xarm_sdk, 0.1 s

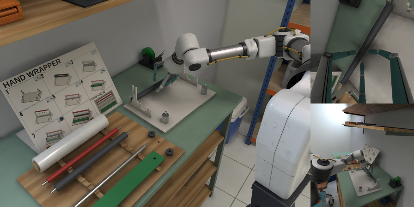R 685 -228 898, 51 4 -86, -86 -6 -51, 47, tips 0 -29 199, 26 15 200, -26 15 199. Base. Camera -79 510 1616, 57 -54 -62, -68 -73 1
arm.set_servo_cartesian([685.1, -228.4, 898.1, -149.4, -0.1, -85.8])
arm.set_gripper_position(230)
arm.move_thumb(0.0, -29.4, 198.8)
arm.move_index(26.0, 15.3, 199.8)
arm.move_middle(-26.5, 15.3, 199.5)
base.move(0.0, 0.0, 0.0)

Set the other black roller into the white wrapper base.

arm.set_servo_cartesian([656.0, -208.4, 931.0, -149.4, 0.0, -85.6])
arm.set_gripper_position(264)
arm.move_thumb(0.0, -33.7, 199.7)
arm.move_index(29.1, 17.0, 199.6)
arm.move_middle(-30.0, 17.0, 199.3)
base.move(0.1, 0.0, 0.0)
